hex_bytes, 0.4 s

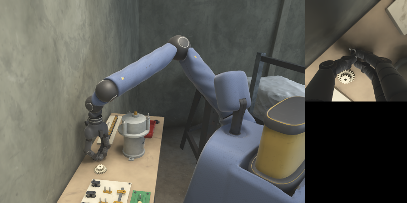R -231 669 944, 0 100 1, 75 -1 66, 0, tips 0 -10 176, 15 8 178, -15 4 177. Base. Camera 695, 1 38 93, 100 -4 0

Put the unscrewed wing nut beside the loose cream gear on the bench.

800800800800800800E408007498038008C58038008C1810800800800
